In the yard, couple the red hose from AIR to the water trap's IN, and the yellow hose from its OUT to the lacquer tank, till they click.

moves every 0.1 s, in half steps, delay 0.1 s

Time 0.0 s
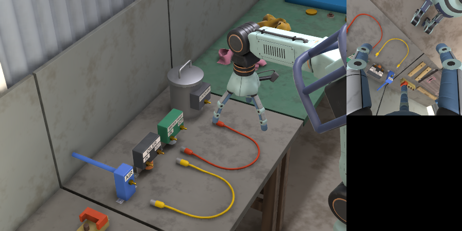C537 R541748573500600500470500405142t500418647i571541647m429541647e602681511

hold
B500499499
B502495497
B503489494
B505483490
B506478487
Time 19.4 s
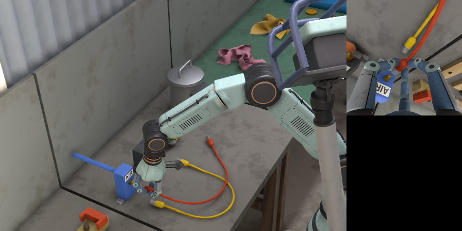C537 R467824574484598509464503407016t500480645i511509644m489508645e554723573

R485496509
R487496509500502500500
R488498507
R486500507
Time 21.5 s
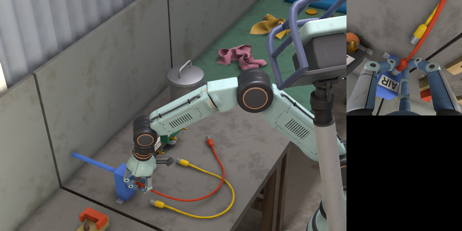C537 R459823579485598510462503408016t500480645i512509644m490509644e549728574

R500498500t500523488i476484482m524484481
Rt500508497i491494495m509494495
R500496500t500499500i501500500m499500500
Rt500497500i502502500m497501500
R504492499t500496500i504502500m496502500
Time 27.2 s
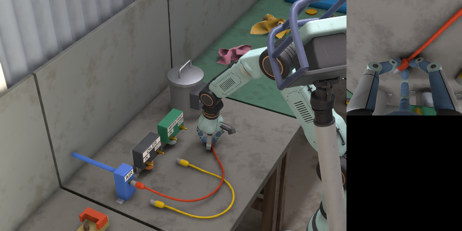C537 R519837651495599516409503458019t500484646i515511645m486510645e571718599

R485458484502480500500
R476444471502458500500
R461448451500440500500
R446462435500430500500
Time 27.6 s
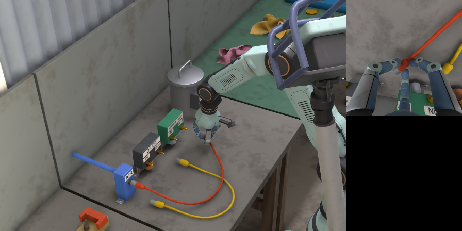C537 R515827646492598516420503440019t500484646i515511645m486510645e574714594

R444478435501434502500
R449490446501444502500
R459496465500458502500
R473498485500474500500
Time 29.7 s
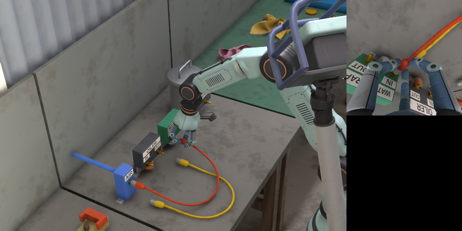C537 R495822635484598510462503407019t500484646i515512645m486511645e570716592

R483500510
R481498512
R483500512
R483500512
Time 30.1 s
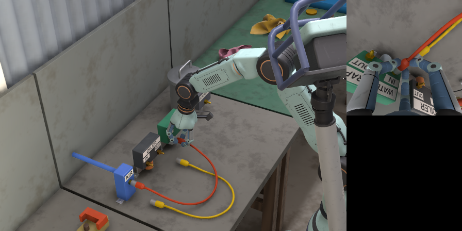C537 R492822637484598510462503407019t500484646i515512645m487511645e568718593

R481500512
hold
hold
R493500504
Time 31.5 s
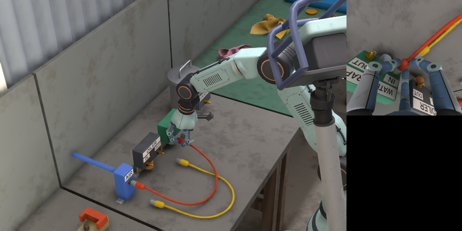C537 R493822636483598510463503407020t500483646i515511645m486511645e569717593

R506492499t500478501i520508502m479509502
R509486496t500487501i517508502m485507502
R515474489500502500500t500496500i507503501m494503501
R519464480500506500500t500501500i500501500m500501500
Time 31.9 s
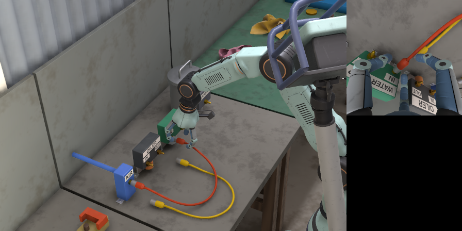C537 R494820636483598510462503407061t500462647i534519647m467519647e570716592

R512470453498512500500i498499500m501500500
R497488429498516500500
R490524434498518500500
R488552456498516500500
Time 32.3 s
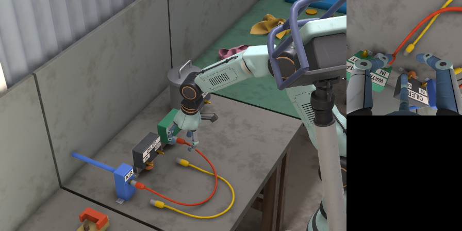C537 R496816625484598511454503412059t500463647i533519647m467519647e575712587

R491552477498510500500
R495534486500506502500
R499516494
hold
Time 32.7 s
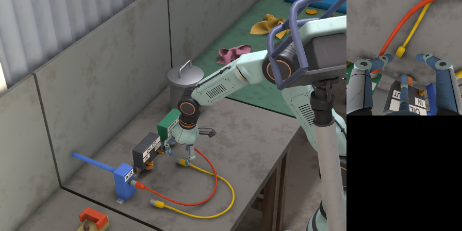C537 R494825620485598512447502415059t500463647i533519647m467519647e571714587

hold
hold
R501516506t500505500i495497500m505497500
R503534513
R504544516499500498500t500505500m505497500
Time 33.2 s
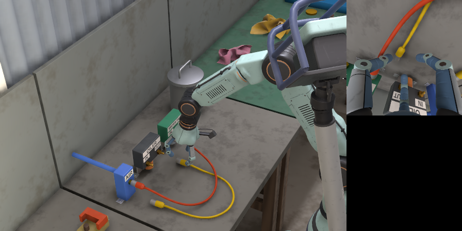C537 R494827620484598512447502415058t500464647i532518647m468519647e570715587

R503544513t500505500i495497500m505497500
R502540507t500505500i495497500m505497500
R501536502t500504501i495497500m505497500
R500526500t500503501i495497500m505497500
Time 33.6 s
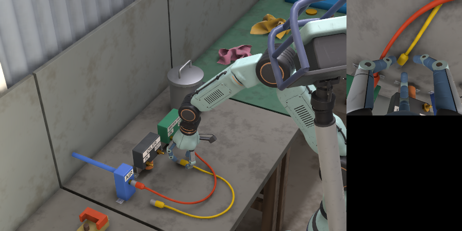C537 R495834623486598513447503415042t500473646i526515647m474515647e566718589

R502520500t500503501i495497500m505497500
R502518500t500504501i495497500m505497500
Rt500504501i495497500m505497500
Rt500504501i495497500m505497500
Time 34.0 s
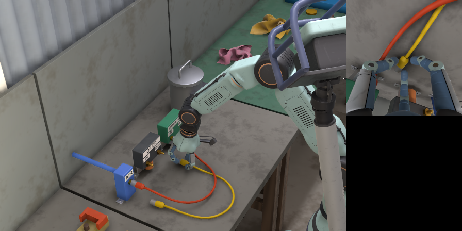C537 R495836623486598513447504415030t500477646i520512647m480512647e565718590

Rt500505500i495497500m505497500
Rt500506500i495497500m503498500
Rt500501499i497498499m501499499
Rt500507497i491495496m510494495
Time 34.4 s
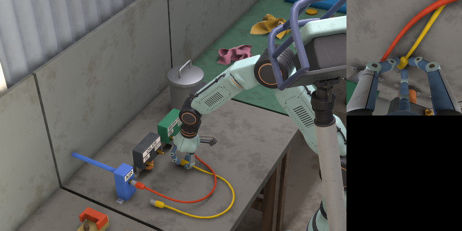C537 R495836623486598513447504415022t500481647i516509647m483510648e565718590

Rt500508497m511493495
hold
R498512501m507494497
hold
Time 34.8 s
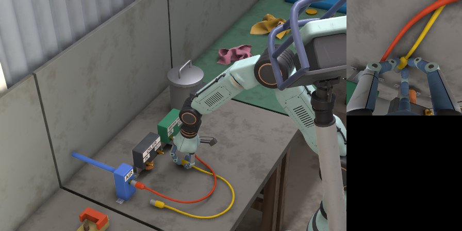C537 R495836623486598513447503415018t500482647i514509647m487510647e565718590

hold
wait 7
R498512491
R499510479
R499508469
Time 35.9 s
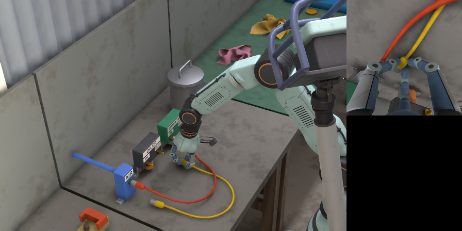C537 R495836622486598513447503415018t500482647i514509647m487509647e565718589

R499506463
R500506465
R501504469
R500504482
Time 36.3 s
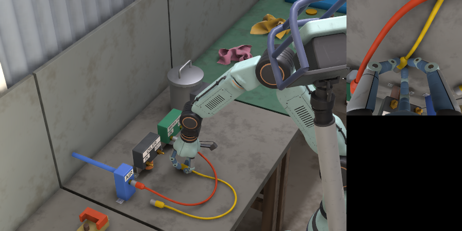C537 R495836616485598512447503415018t500482647i513509647m487509647e566717587

hold
hold
R500500500500500500500
hold
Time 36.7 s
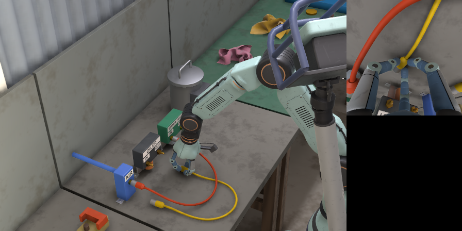C537 R495836614485598512447502415018t500482647i513509647m487509647e566717587

hold
hold
R500504498t500506498m506495497
R501504496498498500500t500503499i497498499m502498499
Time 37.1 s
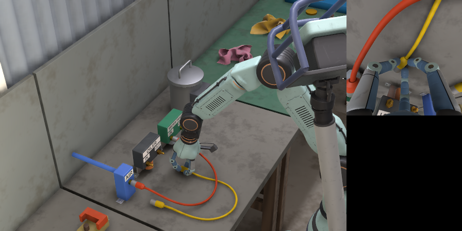C537 R495836614485598512447502415018t500482647i513509647m487509647e566717587

R500504498498490500500t500499500i501500500m499500500
R500504500499484498500t500497500i503502500m498502500
R500504500499482498500t500495500i504502500m496503500
R500502502499480498500t500488499i512506499m488507499
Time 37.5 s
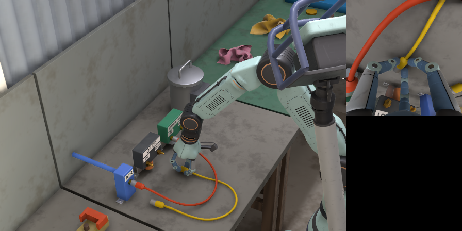C537 R495836614485598510453502412020t500480647i514510647m486509647e566717587

R501500502500480498500t500488499i510505500m489505500
R501498502500486498500t500493499m492503500
R500498500500492500500t500499500i503501500
Rt500503500
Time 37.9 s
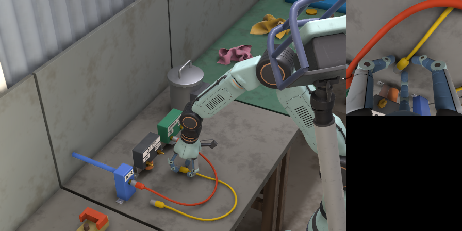C537 R495836614485599508465503406043t500468646i524515647m476515647e566717587

hold
hold
R500504502500496500500t500505500i496497500m504497500
R498508501500490500500
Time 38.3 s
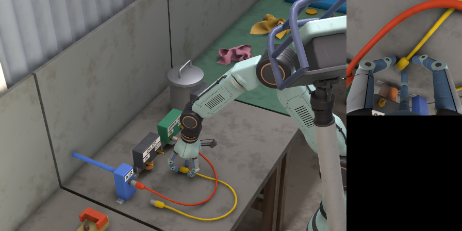C537 R495836614485599508466502406042t500471646i525514647m475515647e566717587

R498508500500490500500t500505500i496498500m505497500
R500504500500494500500t500505500i495498500m505497500
R500504500t500505500i496498500m505497500
Rt500505500i496498500m505497500
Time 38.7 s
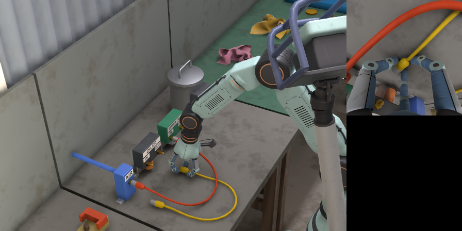C537 R495837614485599507472503404031t500477646i521512646m480512647e566717588

Rt500505500i496498500m505497500
Rt500506497i493496497m508495496
Rt500518491i478487488m523487486
Rt500529482i466480474m535480472
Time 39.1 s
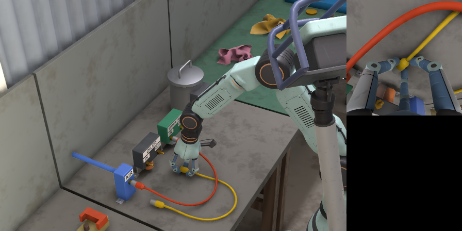C537 R495838614485599507472503404023t500480647i517510646m484510647e566718588

Rt500529483i466480474m534479472
Rt500523488i474484482m526483481
Ri476485483m524484482
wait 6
R500486500
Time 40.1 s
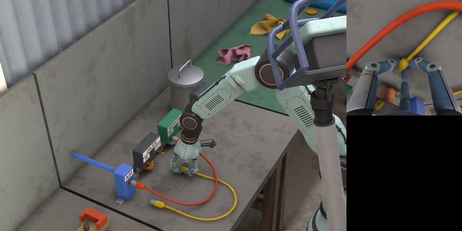C537 R495838614484599507472503404018t500481646i514510645m488509645e565718588

R498468500
R495440497
R492416492
R488394489t500526486i473483480m527482479
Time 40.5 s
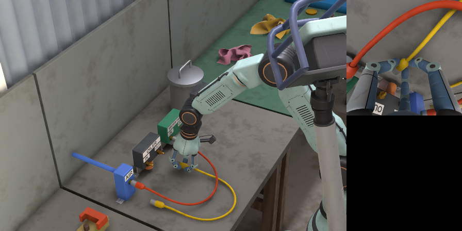C537 R495831614484599507472503404018t500481646i514510645m488509645e569715586

R483378487t500528484i470481476m530480475
R481376485t500531481i467479472m533479471
R479378485500502498500
R481374487500504498500
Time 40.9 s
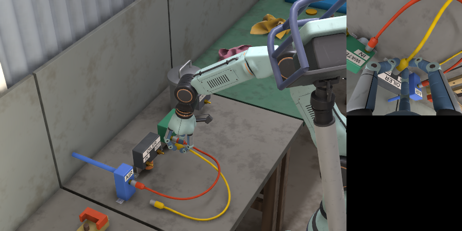C537 R491806611484598507472503404018t500481646i514510645m488509645e577709582

R485374492500504500500
R497376505
R509384521500504500500
R533414549
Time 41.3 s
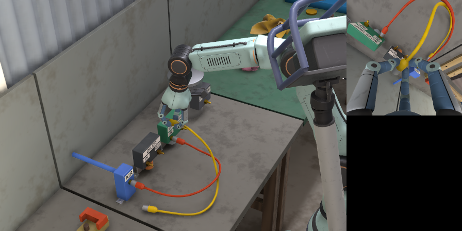C537 R489778609484598508470503405018t500482646i514510645m489510645e581707580

R557452576498504500500
R569500589
R568536593500502500500
R562560592502504499500
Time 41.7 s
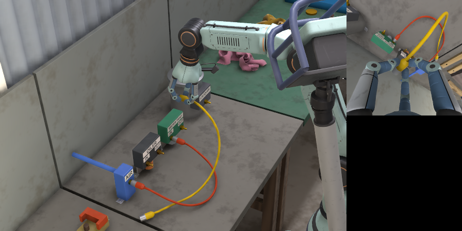C537 R499767624484598508468502405018t500482646i514510645m489510645e587705581

R558570589
R557576584500504498500
R556580584
R552582583500504500500
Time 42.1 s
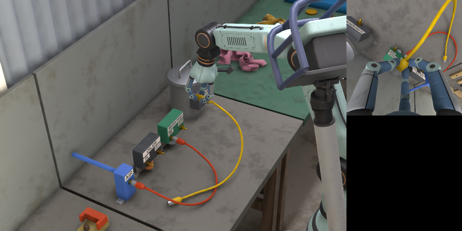C537 R512781644485598508465502406018t500482646i514510645m489510645e588705584

R550582580502504500500
R550584580
R550584580500502498500
R546582581
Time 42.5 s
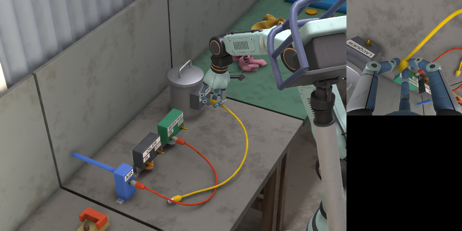C537 R524800662484598509463502407018t500482646i514510645m489510645e585709593

R541580582502502500500
R530572578
R520562569
R506542551
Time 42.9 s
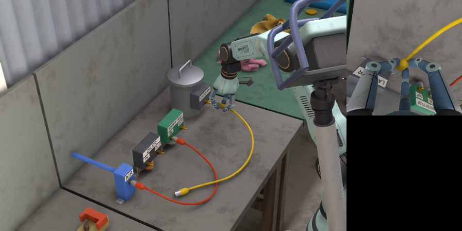C537 R532817680485598509462502408017t500482646i514510645m489510645e581717607

R498524533
R497510514
hold
R500498500
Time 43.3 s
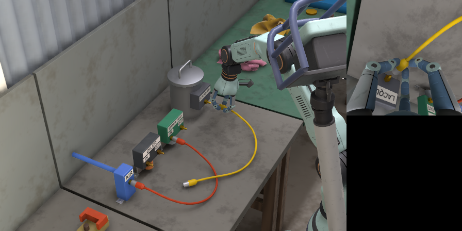C537 R533824688485598509462503408017t500482646i514510645m489510645e579722614

hold
hold
R493498502500500498500
R488496507
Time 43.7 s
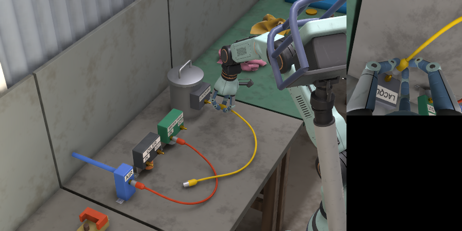C537 R533823688485598509462503408017t500482646i514510645m489510645e579722614

R485496509499500498500
R487496509
R485498509
R485500509
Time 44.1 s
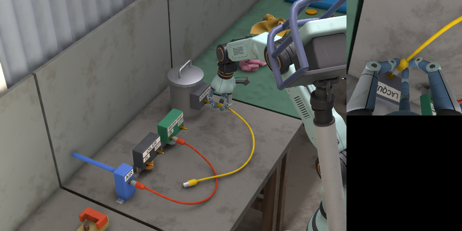C537 R530823690486599509462503408017t500482646i514510645m489510645e577724615

R485500509
R487500509
R485498509
R485498509
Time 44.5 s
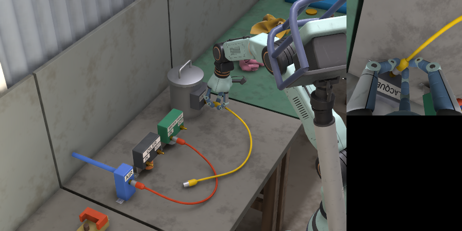C537 R527823692486599509462503408017t500482646i514510645m489510645e576726617

R483500510
R481500512
R481498512
R481498512501500502500
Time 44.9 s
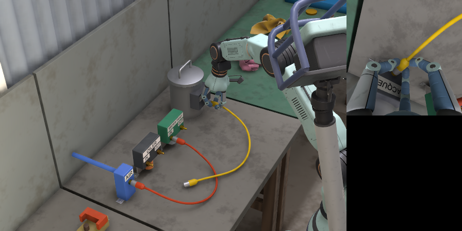C537 R525823693487599508461503408018t500482646i515510646m490510645e574729619

hold
hold
hold
R490498506
R498498500
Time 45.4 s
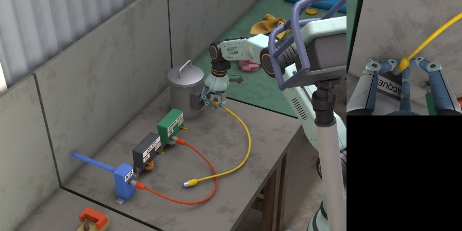C537 R525823693487599508461502408018t500482646i516510646m491511645e574729619

R502498499
R505498497
hold
hold
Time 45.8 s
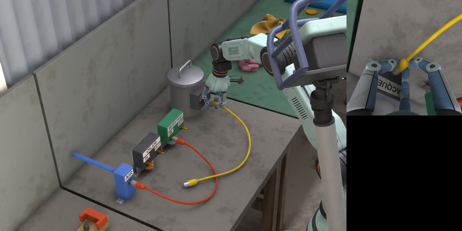C537 R525823693486599509461503408017t500482646i514510645m489510645e575728618

Rt500523487i474483481m525483480
R500498500t500508496i490494495m510494494
Rt500499500i501500500m499500500
R502496500t500497500i503501500m498501500
R504492499t500495500i504502500m496502500
R508486494t500483500i515508500m482508500
